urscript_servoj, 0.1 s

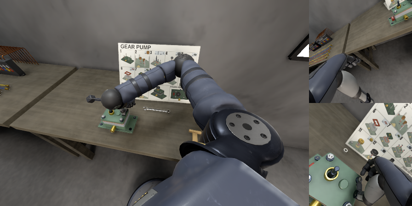R joints 86 39 -98 119 53 -105 126, 488 -185 946, 0 0 -100, 68 -74 0, 10, tips 18 29 107, 18 65 108, 7 43 71, -10 40 62, -22 40 55. L joints 82 101 -67 121 105 -65 -10, 400 399 1094, 0 0 -100, -87 50 0, 96, tips 15 12 123, 21 -106 124, 4 -106 125, -13 -107 122, -28 -104 102. Torso joints 708. Base. Head -42 48. Camera 109 -52 1417, 50 -45 -74, -67 -74 0
servoj([1.4965, 0.6845, -1.7097, 2.0793, 0.9175, -1.8347, 2.1990]) # right
rq_move(229) # right
set_thumb([0.018, 0.029, 0.107]) # right
set_index([0.018, 0.065, 0.108]) # right
set_middle([0.007, 0.043, 0.071]) # right
set_ring([-0.010, 0.040, 0.062]) # right
set_little([-0.022, 0.040, 0.055]) # right
servoj([1.4314, 1.7650, -1.1770, 2.1042, 1.8342, -1.1366, -0.1721]) # left
rq_move(0) # left
set_thumb([0.015, 0.012, 0.123]) # left
set_index([0.021, -0.106, 0.124]) # left
set_middle([0.004, -0.106, 0.125]) # left
set_ring([-0.013, -0.107, 0.122]) # left
set_little([-0.028, -0.104, 0.102]) # left
set_torso([0.708])
set_base([0.000, 0.000, 0.0000])
set_head([-0.7320, 0.8379])

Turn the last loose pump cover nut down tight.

set_index([0.017, 0.065, 0.108]) # right
set_middle([0.007, 0.044, 0.074]) # right
set_ring([-0.010, 0.040, 0.063]) # right
set_little([-0.022, 0.040, 0.057]) # right
set_base([0.000, 0.000, 0.0001])
